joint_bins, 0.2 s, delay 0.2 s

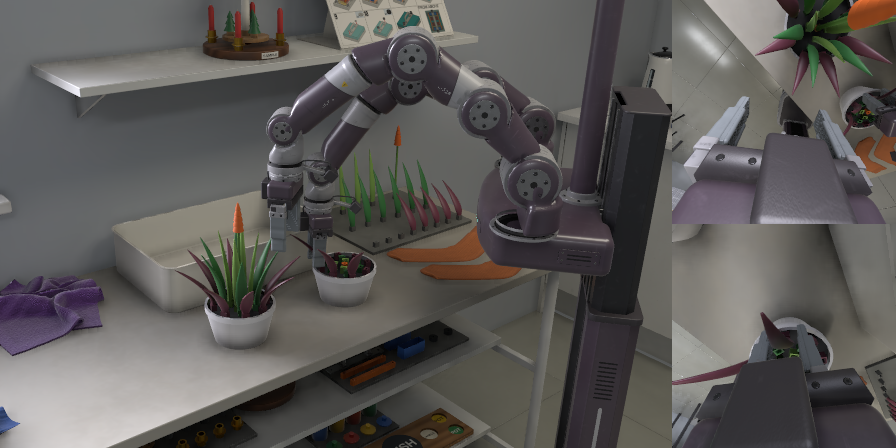R joints -20 55 20 68 -1 35 -7, 521 -25 113, 3 0 -100, 46 -89 1, 37. L joints 6 39 4 87 0 50 -6, 524 238 283, 0 0 -100, 0 -100 0, 94. Torso joints 794. Base. Camera 143 1649 922, 18 -90 -39, -98 -20 2

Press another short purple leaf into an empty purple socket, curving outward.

128 119 128 134 128 131 127 100 128 128 128 128 128 128 128 255 128 128 128 128
